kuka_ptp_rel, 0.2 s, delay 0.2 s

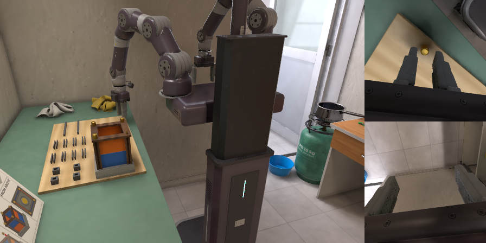R joints -24 2 30 111 0 37 24, 345 -62 213, 0 0 -100, 0 100 0, 94. L joints 28 37 31 90 0 23 92, 406 370 54, -1 0 -100, -87 -50 1, 28. Torso joints 777. Base. Camera -858 496 563, 86 -31 -41, -34 -94 1

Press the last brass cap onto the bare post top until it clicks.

L: PTP_REL {A1 0.01, A2 0.46, A3 0.09, A4 -0.28, A5 0.01, A6 -0.27, A7 -0.01}
